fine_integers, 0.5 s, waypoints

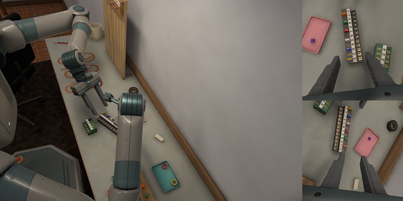R 551 -113 169, 12 44 -89, 77 53 36, 36. L 455 40 84, 30 -37 -88, -82 -57 -4, 58. Camera 397 -590 862, 30 59 -75, 94 -33 12
55102,-11299,16941,-13017,-26718,-6967,3559,45481,4049,8357,25397,-13417,6747,5834

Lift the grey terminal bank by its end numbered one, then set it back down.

55126,-11381,16914,-13016,-26712,-6961,3559,47049,1628,2094,25055,-13078,6687,5834
